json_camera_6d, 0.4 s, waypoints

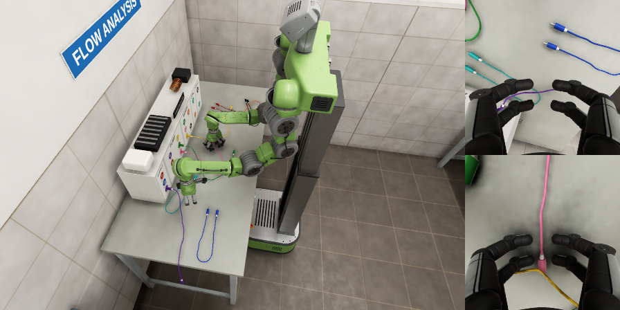R -113 -50 1689, 0 62 78, -85 41 -33, 26, tips 19 -21 130, 18 21 131, -18 21 131, -18 -21 131. L -205 208 1303, 0 62 78, 21 76 -61, 26, tips 18 21 130, 18 -21 131, -18 -21 131, -18 21 130. Base. Camera 1284, 0 -63 -78
{"right": {"position": [-0.113, -0.050, 1.689], "rotation": [0.521, 0.669, -0.530, -0.853, 0.406, -0.328], "gripper": 0.026, "thumb": [0.019, -0.021, 0.130], "index": [0.018, 0.021, 0.131], "middle": [-0.018, 0.021, 0.131], "ring": [-0.018, -0.021, 0.131]}, "left": {"position": [-0.205, 0.208, 1.303], "rotation": [0.978, -0.161, 0.130, 0.207, 0.765, -0.610], "gripper": 0.026, "thumb": [0.018, 0.021, 0.130], "index": [0.018, -0.021, 0.131], "middle": [-0.018, -0.021, 0.131], "ring": [-0.018, 0.021, 0.130]}, "base": [0.000, 0.000, 0.000]}

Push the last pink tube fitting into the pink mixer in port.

{"right": {"position": [-0.115, -0.053, 1.695], "rotation": [0.522, 0.669, -0.530, -0.853, 0.404, -0.330], "gripper": 0.025, "thumb": [0.019, -0.021, 0.130], "index": [0.018, 0.021, 0.130], "middle": [-0.018, 0.021, 0.130], "ring": [-0.018, -0.021, 0.130]}, "left": {"position": [-0.205, 0.207, 1.303], "rotation": [0.978, -0.161, 0.130, 0.207, 0.765, -0.610], "gripper": 0.026, "thumb": [0.018, 0.021, 0.130], "index": [0.018, -0.021, 0.131], "middle": [-0.018, -0.021, 0.131], "ring": [-0.018, 0.021, 0.131]}, "base": [0.000, 0.000, -0.001]}
